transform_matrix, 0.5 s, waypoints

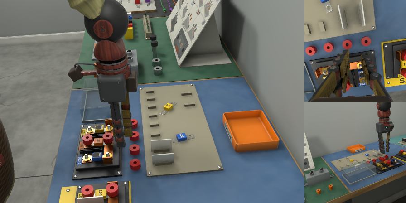R 517 56 80, 0 0 -100, 10 -100 0, 26. Camera 696 -511 583, -15 81 -57, 99 15 -4
matrix: 0.995 0.097 0.005 0.517 0.097 -0.995 0.000 0.056 0.005 0.000 -1.000 0.080; gripper: 0.026

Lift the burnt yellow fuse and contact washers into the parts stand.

matrix: 0.977 0.212 -0.001 0.434 0.212 -0.977 0.001 0.126 -0.001 -0.001 -1.000 0.076
